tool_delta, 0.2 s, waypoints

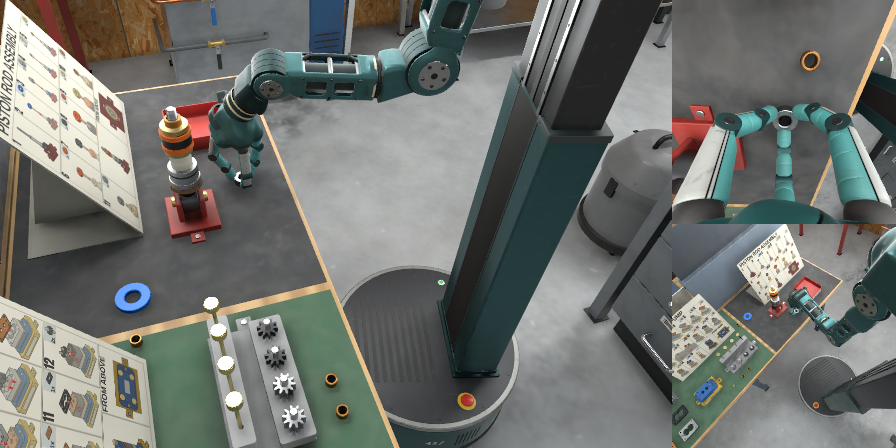R -158 738 822, 0 100 0, 99 0 -14, 24, tips 0 -18 153, 18 10 154, -19 11 154. Camera 1609, 3 73 68, 100 -4 0

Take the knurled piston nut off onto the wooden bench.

R500500502500500500511t500537475i456475461m543474462
